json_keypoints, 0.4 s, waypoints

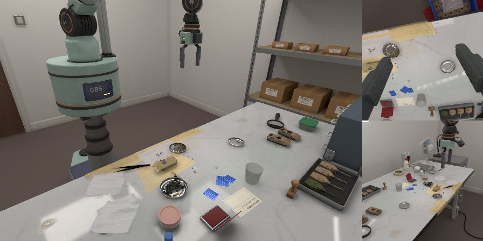R 524 274 314, 0 0 -100, 0 100 0, 80. Camera 1164 -354 484, -66 60 -44, 66 75 2
{"arm": {"points": [524.1, 273.8, 433.6, 524.0, 223.8, 313.6, 524.0, 323.7, 313.6]}}

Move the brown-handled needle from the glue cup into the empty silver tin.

{"arm": {"points": [524.1, 273.8, 425.6, 524.0, 223.8, 305.6, 524.0, 323.7, 305.6]}}
